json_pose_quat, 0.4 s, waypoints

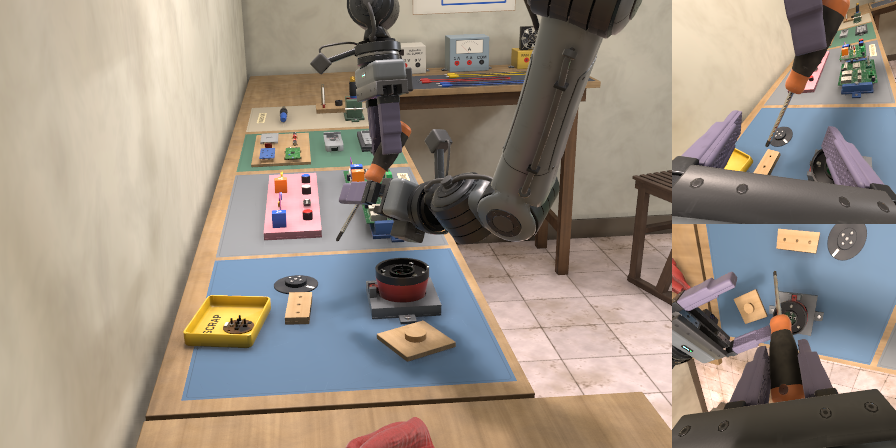R 363 -9 241, -4 28 -96, 23 -93 -28, 34. L 386 67 175, 43 -87 -24, -83 -28 -47, 94. Base. Camera 505 1181 544, -5 -94 -33, -100 7 -4
{"right": {"position": [0.363, -0.009, 0.241], "rotation": [0.142, -0.983, -0.118, 0.004], "gripper": 0.034}, "left": {"position": [0.386, 0.067, 0.175], "rotation": [0.183, 0.543, -0.570, 0.589], "gripper": 0.094}, "base": [0.000, 0.000, 0.000]}

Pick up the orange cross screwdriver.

{"right": {"position": [0.365, -0.003, 0.245], "rotation": [0.113, -0.986, -0.122, 0.017], "gripper": 0.024}, "left": {"position": [0.396, 0.074, 0.184], "rotation": [0.212, 0.434, -0.650, 0.587]}}
